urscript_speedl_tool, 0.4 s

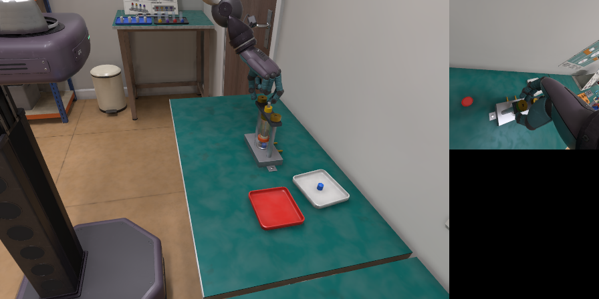R 120 335 708, 0 100 0, 89 0 -46, 32, tips 14 23 124, 24 70 125, 6 71 125, -10 40 61, -22 40 55. Base. Camera 485, 3 59 81, 100 -5 0

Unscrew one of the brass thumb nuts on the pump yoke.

speedl(in_tool([-0.004, 0.000, -0.023, 0.00, 0.00, 0.68]), a=5)
rq_move(168)
set_thumb([0.000, 0.000, 0.000])
set_index([0.000, 0.000, 0.000])
set_middle([0.000, 0.000, 0.000])
set_ring([0.000, -0.002, 0.004])
set_little([0.001, -0.004, 0.005])
set_base([0.000, 0.000, 0.000])
